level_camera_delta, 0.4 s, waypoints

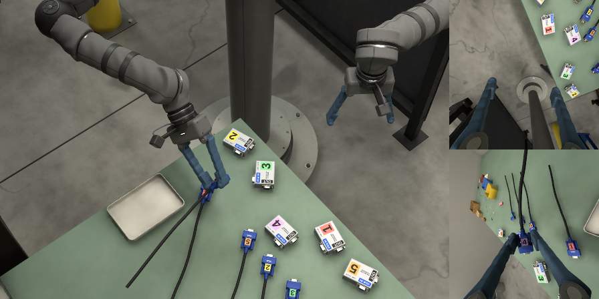R -72 1367 759, 40 67 -63, -73 65 22, 29. L 269 1296 886, 0 100 0, -100 0 -2, 124. Camera 1538, -3 85 53, 100 4 0

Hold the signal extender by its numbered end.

R495473509477480483471 L450541461490480496460
